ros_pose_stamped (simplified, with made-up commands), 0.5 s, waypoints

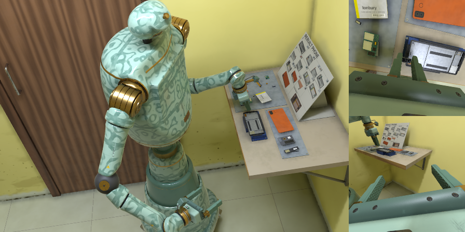R 322 -270 912, 46 88 -7, 87 -43 24, 110. L 328 312 889, 23 12 -96, 44 -90 -1, 22. Base. Camera 741 -1170 2285, -36 64 -68, 92 37 -14
right_pose: {position: {x: 0.3224, y: -0.2696, z: 0.9118}, orientation: {x: -0.574, y: -0.454, z: -0.622, w: 0.279}}
right_gripper: {position: 0.1100}
left_pose: {position: {x: 0.3279, y: 0.3118, z: 0.8894}, orientation: {x: -0.966, y: -0.223, z: -0.129, w: 0.034}}
left_gripper: {position: 0.0218}
base: {forward: 0.0000, left: 0.0000, turn_left: 0.000}

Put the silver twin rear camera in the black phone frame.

right_pose: {position: {x: 0.3224, y: -0.2698, z: 0.9120}, orientation: {x: -0.574, y: -0.454, z: -0.622, w: 0.279}}
left_pose: {position: {x: 0.3227, y: 0.2889, z: 0.8773}, orientation: {x: -0.966, y: -0.222, z: -0.127, w: 0.030}}
left_gripper: {position: 0.0210}
base: {forward: -0.0001, left: 0.0000, turn_left: 0.000}
